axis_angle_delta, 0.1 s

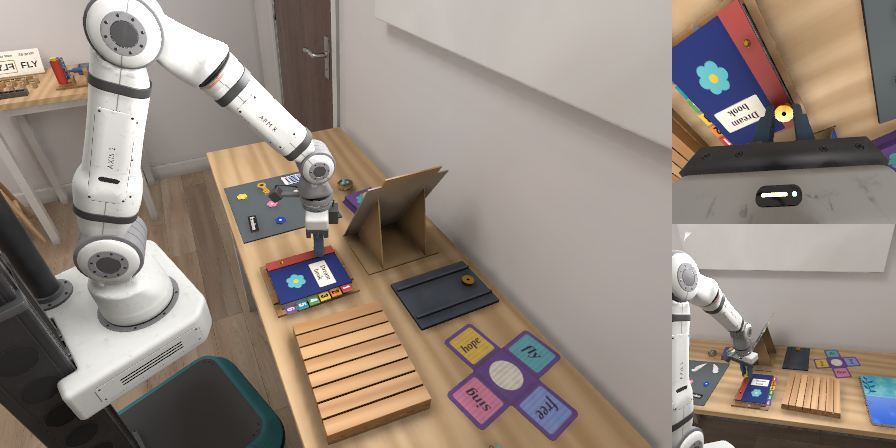R 422 -181 47, 0 1 -100, 67 74 0, 23. Base. Camera -20 -723 669, 53 58 -62, 73 -69 -2

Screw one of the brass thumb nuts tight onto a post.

position: -0.1 -0.1 0.0; rotation: -0.01 0.01 -1.00 26.5; gripper: 0.0
base: 0.0 0.0 0.0
